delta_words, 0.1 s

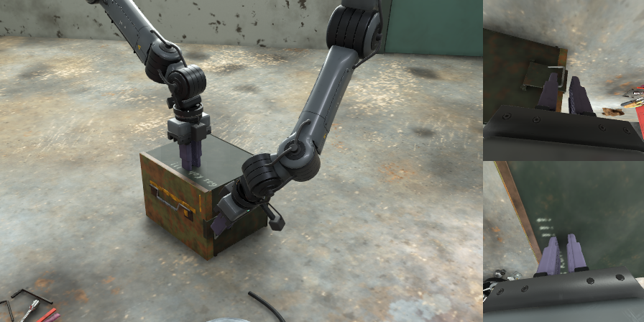R -121 581 1053, 0 100 0, 73 0 69, 17. L -40 658 903, -41 84 36, -66 0 -75, 22. Base. Camera 790, 0 48 88, 100 -1 0

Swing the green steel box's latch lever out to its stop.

R down 6 tipaway 0 open 1 L right 1 down 3 away 1 tipaway 0 open 1 B500500500
